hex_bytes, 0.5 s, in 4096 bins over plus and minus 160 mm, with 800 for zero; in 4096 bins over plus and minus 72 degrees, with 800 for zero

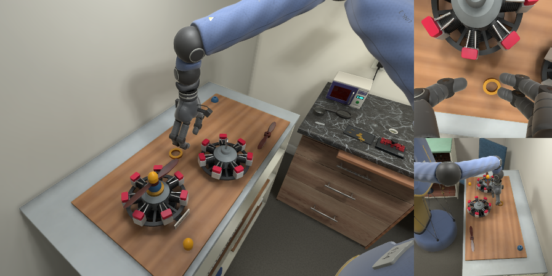R -43 573 640, 1 100 1, -50 1 -87, 57, tips 0 -41 166, 15 39 167, -15 39 167. Base. Camera 672, 3 66 75, 100 -4 0

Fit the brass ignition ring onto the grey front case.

5E0945A767EE8008009FA800800800800800800800800800800800800
